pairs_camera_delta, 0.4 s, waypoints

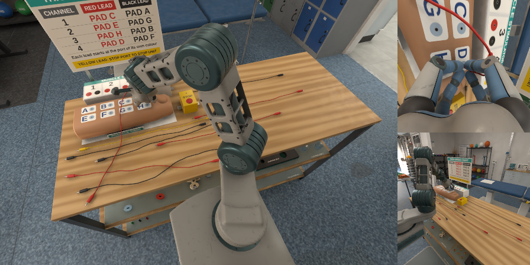R -239 -162 815, -23 2 97, 52 -84 14, 12, tips 0 -14 156, 16 0 157, 0 18 158, -10 0 155. Base. Head -18 56. Camera 1526, 0 -56 -83

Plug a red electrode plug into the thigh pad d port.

position x=-2 y=+2 z=+1 rotation rx=-0.1 ry=+0.1 rz=+0.0 grip=-12 thumb thumb_x=+0 thumb_y=+1 thumb_z=+0 index index_x=-8 index_y=+0 index_z=-4 middle middle_x=+0 middle_y=-9 middle_z=-4 ring ring_x=+2 ring_y=+0 ring_z=-1 | base forward=+0 left=+0 turn_left=+0.0 | head pan=+0.1 tilt=+0.0
